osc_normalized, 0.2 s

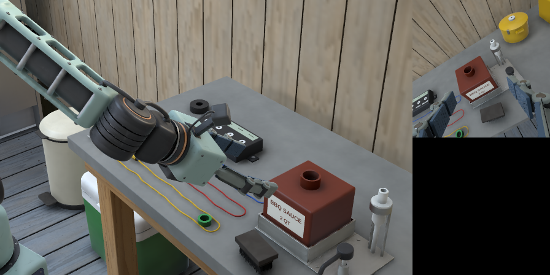R 310 -395 282, 78 -23 -58, -42 -88 -21, 89. Base. Camera -431 -840 879, 69 50 -53, 58 -81 0

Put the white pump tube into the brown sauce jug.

[0.230, -0.169, -0.044, -0.055, 0.051, 0.044, -0.16, 0.000, 0.000, 0.000]
